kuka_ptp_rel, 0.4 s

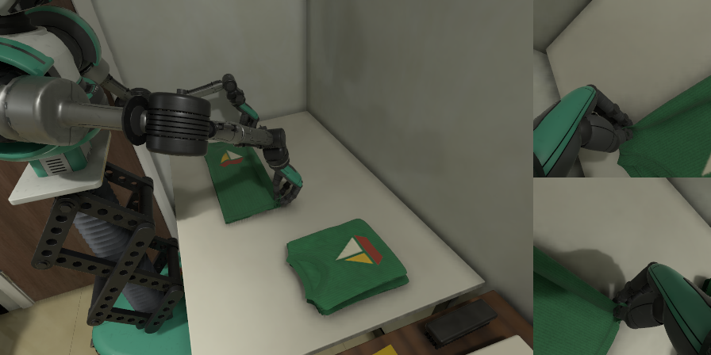R joints 87 30 -120 78 -101 48 -123, 508 -138 808, -40 1 -92, 92 1 -40, 0, tips 13 39 125, 22 51 126, 1 50 126, -12 47 122, -27 49 109. L joints 25 20 -10 80 21 -82 6, 514 277 808, -34 -1 -94, -94 -1 34, 0, tips 15 -37 125, 22 -52 126, 4 -50 125, -13 -47 122, -28 -49 109. Torso joints 326. Base. Camera 305 -790 1419, 20 76 -62, 95 -31 -8

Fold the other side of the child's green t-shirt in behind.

R: PTP_REL {A1 -0.66, A2 -0.65, A3 0.16, A4 -1.43, A5 0.35, A6 -0.30, A7 -0.72}
L: PTP_REL {A1 0.68, A2 -0.25, A3 -0.19, A4 -1.46, A5 -0.09, A6 0.73, A7 -0.29}
